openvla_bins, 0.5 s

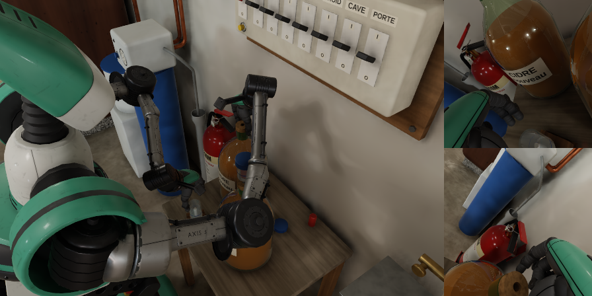R 62 -67 998, 12 72 69, -37 -61 70, 32, tips 13 14 124, 15 79 125, 6 43 71, -10 41 62, -22 39 55. L -88 154 1014, 5 74 67, -40 63 -67, 59, tips 15 -10 125, 24 -83 125, 6 -84 125, -10 -40 66, -21 -39 60. Base. Camera 935, -5 -74 -67

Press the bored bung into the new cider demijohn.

128 127 127 124 123 133 69 129 132 128 128 125 128 128 128 129 128 128 129 128 128 130 128 128 128 128 128 128 157 128 128 128 128 128 128 128 128 128 128 128 128 128 128 128 128 128 128
